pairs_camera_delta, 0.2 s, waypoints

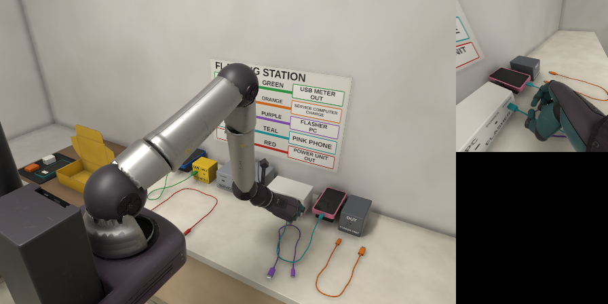R 212 197 1152, 26 42 87, 92 16 -35, 0, tips 18 36 106, 18 58 107, 6 43 74, -10 40 66, -21 39 59. Base. Camera 1723, -2 -88 -47

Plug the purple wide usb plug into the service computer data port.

position x=-10 y=+10 z=-22 rotation rx=+0.3 ry=-17.6 rz=-9.2 grip=+1 thumb thumb_x=+0 thumb_y=-1 thumb_z=+1 index index_x=+0 index_y=+1 index_z=+1 middle middle_x=+0 middle_y=+0 middle_z=+0 ring ring_x=+0 ring_y=+0 ring_z=+0 little little_x=+1 little_y=+0 little_z=-1 | base forward=+0 left=+0 turn_left=+0.0
